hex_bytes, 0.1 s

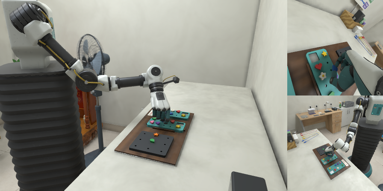R 87 415 818, -1 100 0, 23 0 -97, 5, tips 18 32 106, 18 61 108, 7 45 63, -10 42 56, -22 42 51. Base. Camera 452, 0 33 94, 100 0 0

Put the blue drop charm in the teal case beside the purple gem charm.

7F780682E800800800FC28008008007F68157FB80080080D8078068128037FD813800800800
